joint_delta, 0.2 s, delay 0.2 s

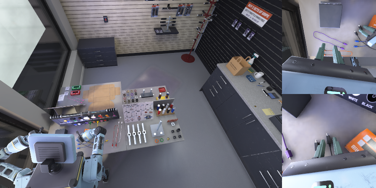R joints 101 8 -124 96 -149 38 -100, 462 75 22, 40 46 -79, 74 -68 -1, 26. L joints 134 67 -114 123 -85 81 -137, 411 317 246, 8 -2 -100, -19 -98 0, 26. Torso joints 465. Base. Camera -70 -601 1642, 56 -11 -82, -15 -99 3

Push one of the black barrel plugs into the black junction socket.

R487491498476497491497500 L499500500498500499498500
